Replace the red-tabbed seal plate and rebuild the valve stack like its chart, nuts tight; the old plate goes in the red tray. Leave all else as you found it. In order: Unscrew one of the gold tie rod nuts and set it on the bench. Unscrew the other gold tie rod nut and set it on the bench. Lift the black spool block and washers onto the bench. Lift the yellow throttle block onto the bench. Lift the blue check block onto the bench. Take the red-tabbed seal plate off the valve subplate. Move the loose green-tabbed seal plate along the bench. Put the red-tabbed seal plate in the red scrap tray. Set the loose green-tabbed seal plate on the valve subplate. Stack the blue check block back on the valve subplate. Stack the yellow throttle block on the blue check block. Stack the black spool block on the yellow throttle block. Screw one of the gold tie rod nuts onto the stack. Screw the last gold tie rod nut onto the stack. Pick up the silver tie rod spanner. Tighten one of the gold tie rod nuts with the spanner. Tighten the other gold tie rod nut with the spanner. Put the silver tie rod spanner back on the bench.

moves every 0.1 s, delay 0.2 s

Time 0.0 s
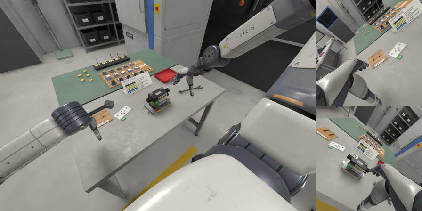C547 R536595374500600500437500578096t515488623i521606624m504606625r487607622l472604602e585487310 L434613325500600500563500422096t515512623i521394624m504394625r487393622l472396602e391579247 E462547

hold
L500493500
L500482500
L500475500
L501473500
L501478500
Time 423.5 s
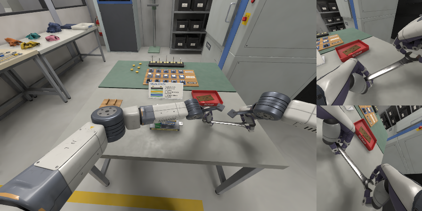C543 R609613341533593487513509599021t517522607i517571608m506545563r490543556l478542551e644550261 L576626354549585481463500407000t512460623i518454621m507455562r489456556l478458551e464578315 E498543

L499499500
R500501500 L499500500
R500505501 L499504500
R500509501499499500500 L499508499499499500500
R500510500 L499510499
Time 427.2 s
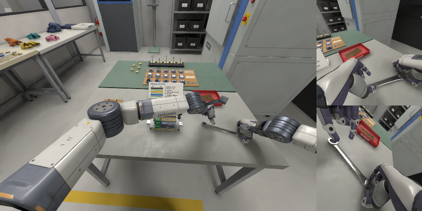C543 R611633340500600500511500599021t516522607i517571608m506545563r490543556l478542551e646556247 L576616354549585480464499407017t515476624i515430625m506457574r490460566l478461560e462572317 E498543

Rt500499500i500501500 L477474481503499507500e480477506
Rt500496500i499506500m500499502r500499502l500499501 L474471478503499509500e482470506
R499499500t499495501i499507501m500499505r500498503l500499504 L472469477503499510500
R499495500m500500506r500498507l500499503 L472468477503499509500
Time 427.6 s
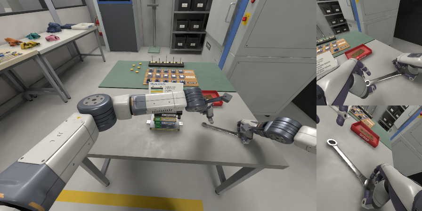C543 R611633340500600500511500599024t516520607i517572608m506545563r490543556l478542551e646557247 L567606347542589485466500406017t515476624i515430625m506457574r490460566l478461560e454563319 E498543

R500492501m500500506r500499504l501499505 L472469477503499509500
R500487500m500500506l501500503 L476473480502499508500
R500481499m500499505r500500502l500500503 L481478484502500507500
R501473499l500500502 L487485489501500505500
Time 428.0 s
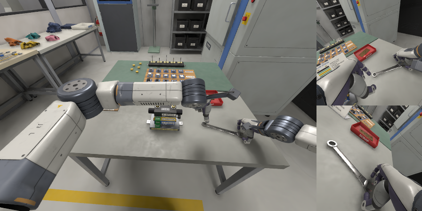C543 R611630340500600500511500599032t516515608i516579609m506544570r490541562l478540555e646557246 L555592337531595490468500405017t515476624i515430625m506457574r490460566l478461560e448551320 E498543

R502466498r500500502 L491490492501500503500
R503458497r500500502l501500501 L495495496500500502500
R504455496l501500501
R504456496
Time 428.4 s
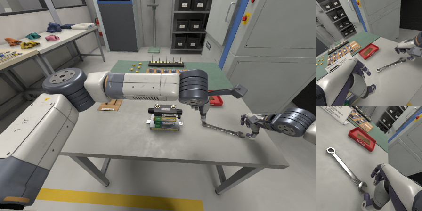C543 R612617340500600500511500599032t515515608i516579609m506543574r490541564l478540558e646557241 L549587333525596492469500405017t515476624i515430625m506457574r490460566l478461560e446547320 E498543

R504463496r500499501l500499501 L501500500
R503472497
R502482498r500499501
R501492499
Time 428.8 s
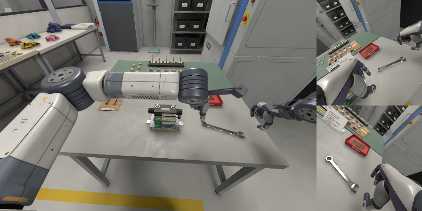C543 R613602338500600500511500599032t515515608i516579609m506543574r490541565l479540559e646558239 L549586333524597492469500405017t515476624i515430625m506457574r490460566l478461560e446547320 E498543

R500497500
Rl501500500
hold
hold
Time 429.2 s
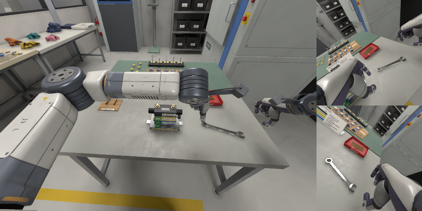C543 R613597338500600500511500599032t515515608i516579609m506543574r490540566l478539559e646558239 L549586333524597492469500405017t515476624i515430625m506457574r490460566l478461560e446547320 E498543

R500501500
hold
hold
hold
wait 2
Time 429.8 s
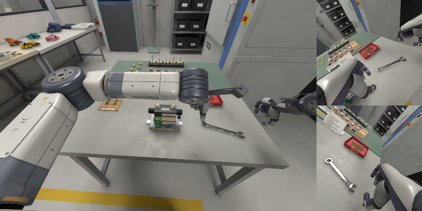C543 R613597338500600500511500599032t515515608i516579609m506543574r490540566l479539559e646558239 L549586333524597492468500405017t515476624i515430625m506457574r490460566l478461560e446547320 E498543

hold
hold
hold
hold
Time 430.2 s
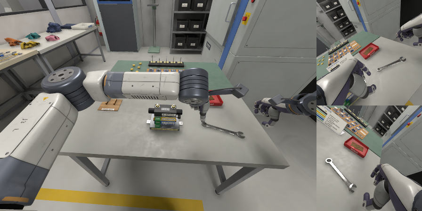C543 R613597338500600500511500599032t515515608i516579609m506543574r490540566l479539559e646558239 L549586333524597492468500405017t515476624i515430625m506457574r490460566l478461560e446547320 E498543

hold
hold
hold
hold
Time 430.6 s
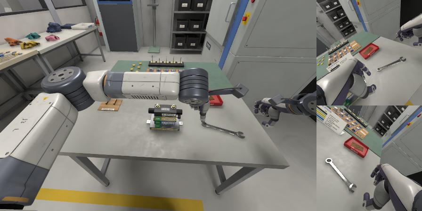C543 R613597338500600500511500599032t515515608i516579609m506543574r490540566l479539559e646558239 L549586333524597492468500405017t515476624i515430625m506457574r490460566l478461560e446547320 E498543

done
